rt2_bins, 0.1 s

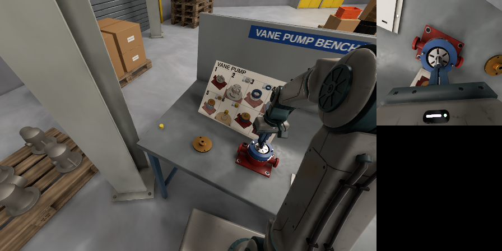R 490 16 973, 0 0 -100, -33 94 0, 3. Base. Camera -2 176 1516, 64 22 -74, 32 -95 0

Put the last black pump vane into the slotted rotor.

0 128 128 127 128 128 128 255 128 128 128
